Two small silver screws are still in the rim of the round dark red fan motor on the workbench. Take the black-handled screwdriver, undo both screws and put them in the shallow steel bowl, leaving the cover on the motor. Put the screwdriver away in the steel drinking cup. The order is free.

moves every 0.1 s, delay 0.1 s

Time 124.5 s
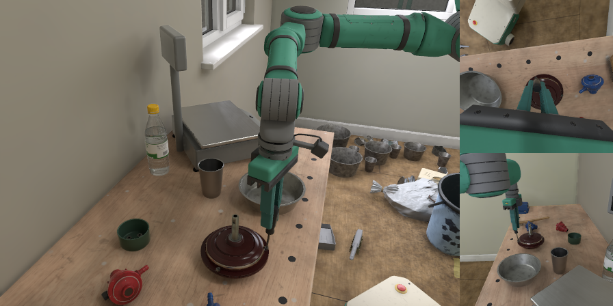C530 R519631400500600500453500412017e544548493

R500501501500445500500
R500501501500445500500
R500501502499445500500
R499501501500446500500
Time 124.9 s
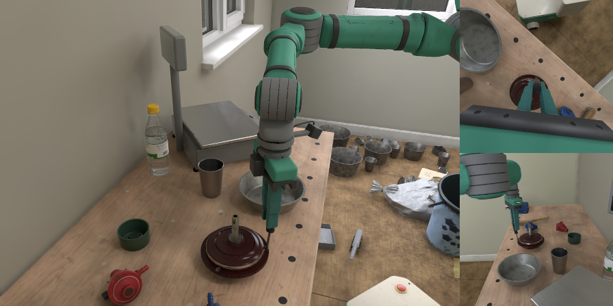C530 R519631401501600500531500405017e544549494

R499501501500446501500
R499501501500449501500
R499501501499467501500
hold
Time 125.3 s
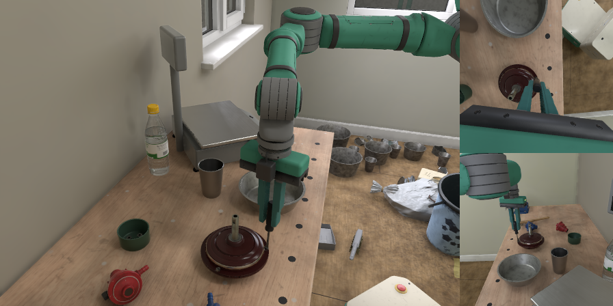C530 R519631401500600500588500452017e544549494

hold
R499501500500500500500
hold
hold
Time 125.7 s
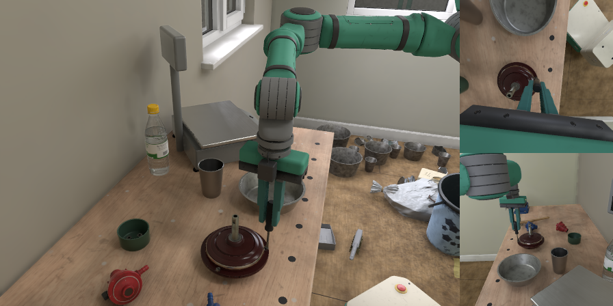C530 R519631401501600500590499456017e544549494

hold
R499498500500504501500
R499495500500510501500
R500495500500527500500
R501498499500544500500
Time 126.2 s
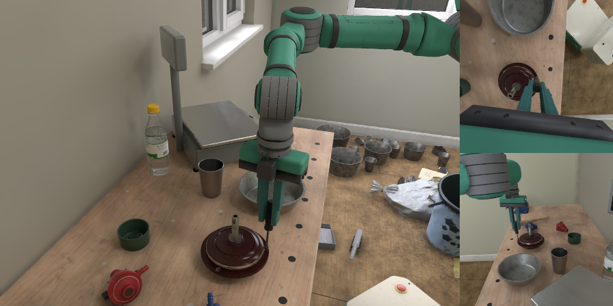C530 R519630401500600500587500451017e544549494

R501499499500552500500
R501499499500553500500e500502500
R501499499500553500500
R501500499500554500500
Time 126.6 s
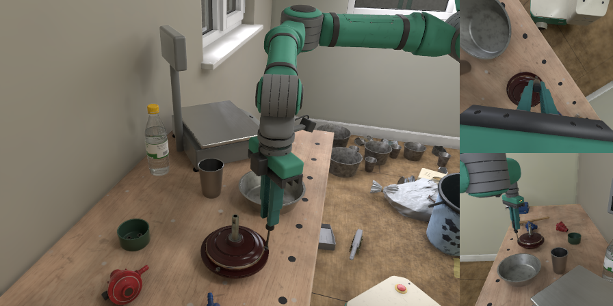C530 R519630401500600500534500406017e544548494

R501500499500554500500
R500500499500554500500
R499499498500554500500
R499499498500554500500
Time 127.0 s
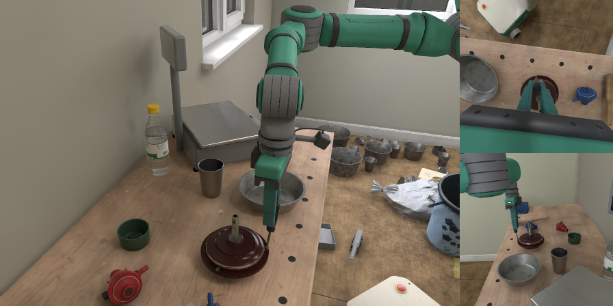C530 R519630401500600500457500410017e544548494

R499500499500553500500
R499500499500553500500
R499499500500554500500
R499499500500554500500
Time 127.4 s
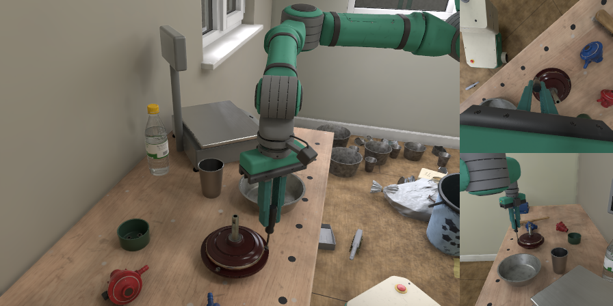C530 R519630400500600500406500467017e544547493

R498501500500554500500
R498502500500550500500
R499502500500532500500
R500501501
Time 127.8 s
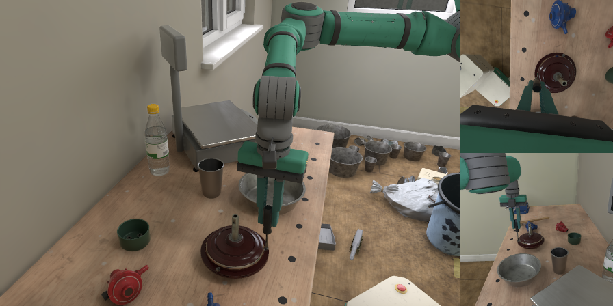C530 R518630400500600500410500543017e544546492

R500500501500502500500
R500500502
R500500502
R500501502500496500500
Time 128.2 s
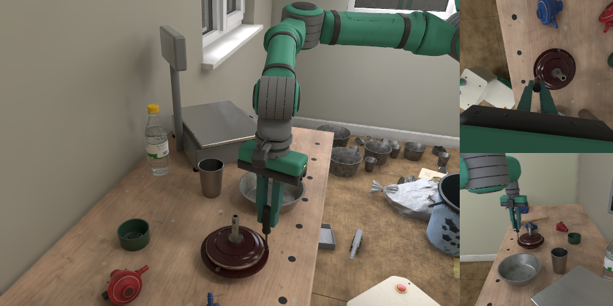C530 R518631400500600500415500552017e544546493

R501502500500477500500
R501502498500457500500
R501500498500447500500
R501500499500446500500
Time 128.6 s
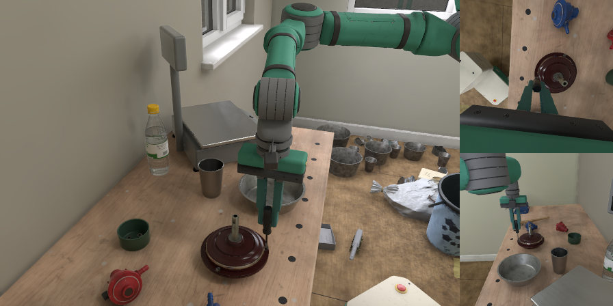C530 R518631400500600500403500522017e544546493

R501500500499445500500
R501500500499445500500
R501500501499445499500
R501500501500445500500
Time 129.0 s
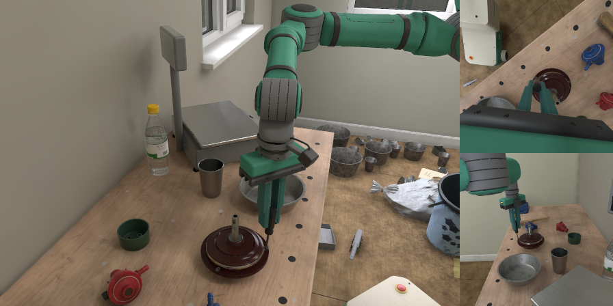C530 R519631400500600500416500445017e544547493

R501500501500445500500
R501500501500445500500
R500500502500445500500
R500500502500445500500
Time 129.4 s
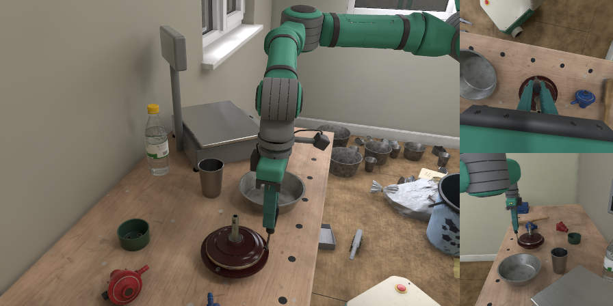C530 R519631401500600500482500402017e544548493

R499500502500445500500
R499500501500445500500
R499500501500445500500
R499500501500449501500
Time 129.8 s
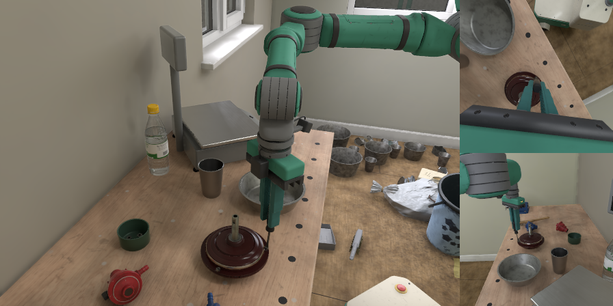C530 R519631401501600500559500419017e544548494

R499497500500471501500
R499495500500498500500
R501496500500526500500
R501498500500544500500
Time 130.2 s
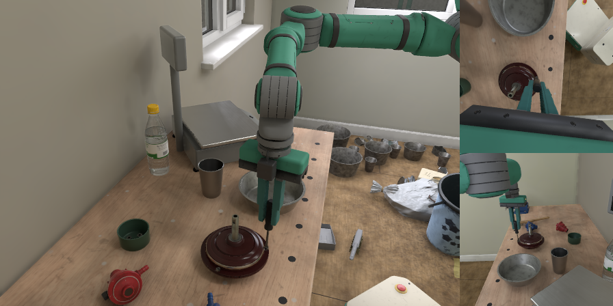C530 R519630401500600500587500451017e544548494

R501499499500552500500e500502500
R501499499500554500500
R501500499500554500500
R500500499500553500500
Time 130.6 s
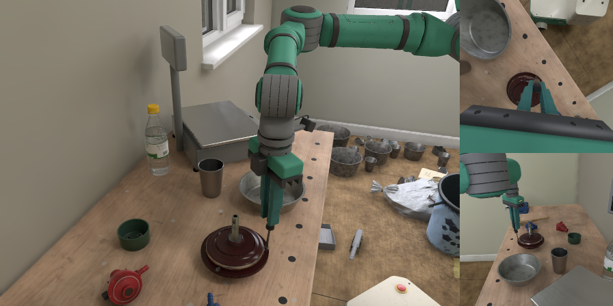C530 R519630401500600500543500410017e544548494

R500500499500553500500
R500499498500554500500
R500499498500554500500
R500499499500554500500
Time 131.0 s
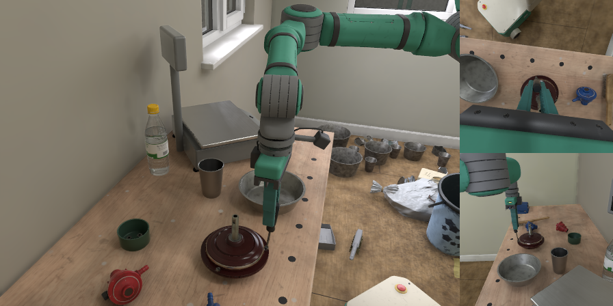C530 R519630400500600500457500410017e544547493

R499500499500554500500
R499500499500554500500
R499500499500554500500
R499499500500554500500
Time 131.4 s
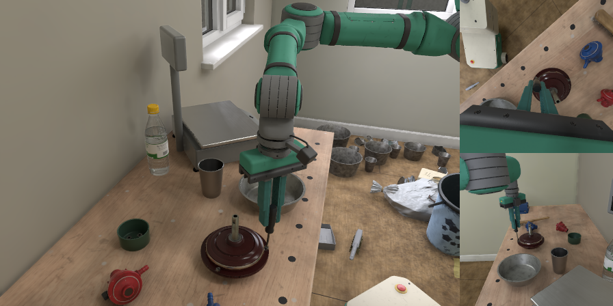C530 R519630400500600500405500467017e544546493

R498500500500553500500
R498501500500550500500
R499502500500532500500
R500502501
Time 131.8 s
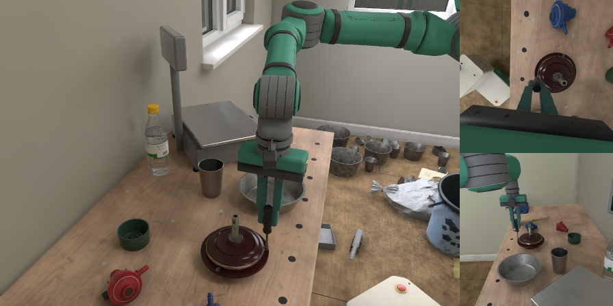C530 R518630400500600500410500543017e544545492

R500501502
R500500503501500500500
hold
R500501501500496500500
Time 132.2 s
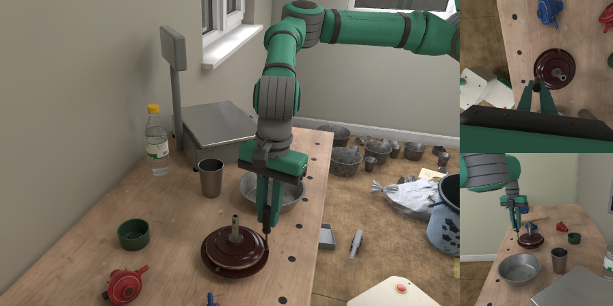C530 R518631400500600500414500552017e544545493

R500501500500478500500
R501501499500458500500
R501501498500448500500
R501501499500446500500
